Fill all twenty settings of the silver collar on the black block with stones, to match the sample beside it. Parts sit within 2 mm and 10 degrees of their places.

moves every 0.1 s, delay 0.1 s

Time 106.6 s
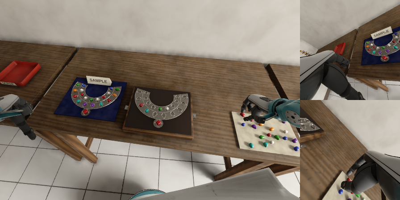C553 R601628324500600502510498600011t515529624i515564626m506544574e618581229 L407598303499600501553502415096t515512623i521394624m504394625e368555230 E488553

R508512498
hold
R500500500
hold
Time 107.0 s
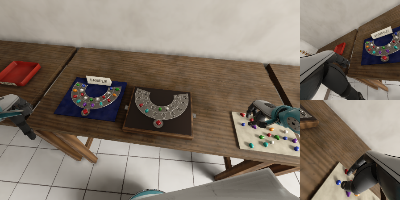C553 R604632324500600502514498599011t515529624i515564626m506544574e617582228 L407598303499600501553502415096t515512623i521394624m504394625e368555230 E488553

hold
R500509501
R501517501
R501520501
R501517500
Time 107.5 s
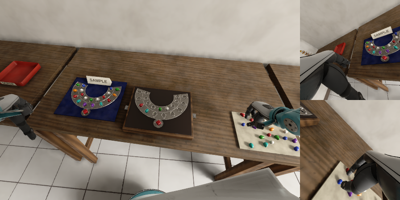C553 R604637324500600502514498599011t515529624i515564626m506544574e616584228 L407598303499600501553502415096t515512623i521394624m504394625e368555230 E488553

R500513500
R500509500
R500506500
R501505500
